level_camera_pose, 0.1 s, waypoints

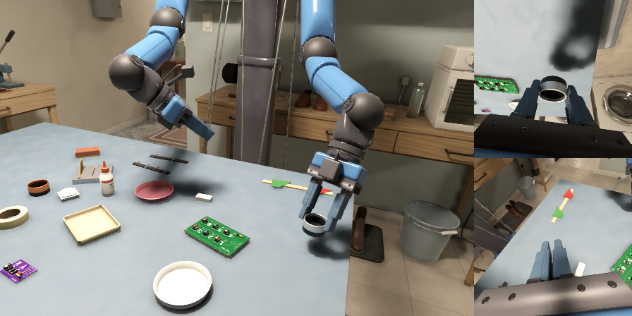R -63 250 720, 73 64 22, 29 0 -96, 8. L 170 340 499, -35 87 -35, 72 0 -70, 44. Base. Camera 406, 2 40 92, 100 -4 0
R484562430573564522529500404008 L543585375465587465572500430044 B500500500

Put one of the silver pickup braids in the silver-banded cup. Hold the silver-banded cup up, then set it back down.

R484562430573564522529500404009 L544594373466587464572500431041
